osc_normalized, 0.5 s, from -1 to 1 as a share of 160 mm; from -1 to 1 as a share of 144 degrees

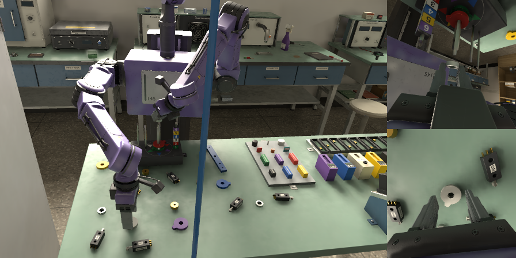R 645 -71 33, 0 0 -100, 100 -1 0, 55. L 298 -16 185, -55 -44 -71, 62 -79 0, 24. Base. Camera 1261 72 698, -86 4 -51, 1 100 5

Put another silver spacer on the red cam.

[-0.003, 0.004, -0.090, 0.003, -0.002, 0.004, -0.16, 0.008, -0.008, -0.172, 0.002, 0.003, -0.003, 1.00, 0.000, 0.000, 0.000]
